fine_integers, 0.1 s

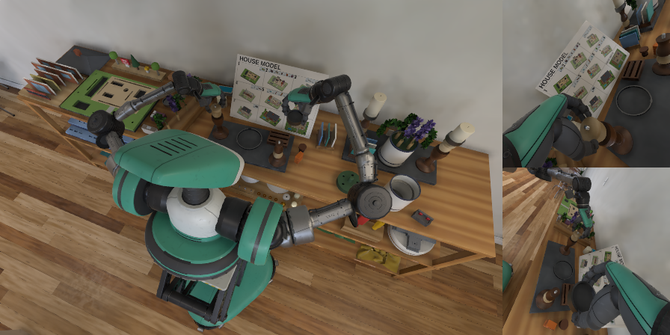R 486 -170 1110, 1 0 -100, 38 93 0, 54, tips 15 8 125, 24 77 125, 6 77 125, -11 43 56, -22 42 51. L 519 172 994, 5 3 -100, -86 50 -3, 41, tips 15 -16 124, 24 -72 126, 7 -73 125, -10 -43 56, -22 -42 50. Base. Camera -127 -265 1815, 45 20 -87, 37 -93 -2
48627,-16998,111040,6070,30777,57,5377,1523,793,12453,2366,7654,12548,641,7687,12479,-1057,4305,5609,-2209,4193,5109,51945,17214,99431,-15364,26698,56,4093,1490,-1641,12431,2414,-7201,12562,678,-7268,12545,-1011,-4326,5581,-2190,-4166,5047,0,0,0

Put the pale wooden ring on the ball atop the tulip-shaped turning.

48626,-17008,111079,6071,30775,53,3923,1580,2390,12355,2261,6757,12423,646,7108,12387,-1077,4330,5592,-2167,4197,5113,52006,17221,98883,-15354,26694,41,2622,1601,-3239,12147,2295,-6405,12427,665,-6461,12335,-1043,-4266,5605,-2113,-4085,5116,-5,1,2
